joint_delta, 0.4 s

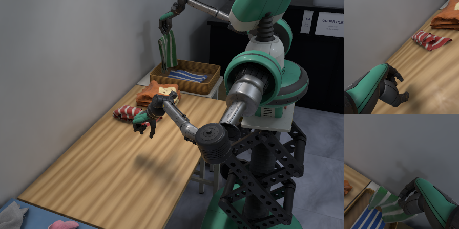R joints 81 57 -53 61 70 -71 2, 632 -479 290, 0 1 -100, 100 -6 0, 0, tips 14 45 121, 18 60 125, 5 59 126, -13 53 122, -27 55 109. L joints 27 75 -37 128 48 -57 41, 440 249 126, 0 0 -100, -98 21 0, 19, tips 15 -23 124, 15 -70 126, 7 -43 74, -10 -40 66, -22 -39 60. Torso joints 280. Base. Camera -97 1294 978, 31 -78 -55, -93 -35 -3

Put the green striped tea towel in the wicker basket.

R501463475436498544475501t506525486i502480492m500489495r500500500l500500500 L499500499500498501501499t500500500i500501500m500499499r500500500l500500500 T501 B500500500
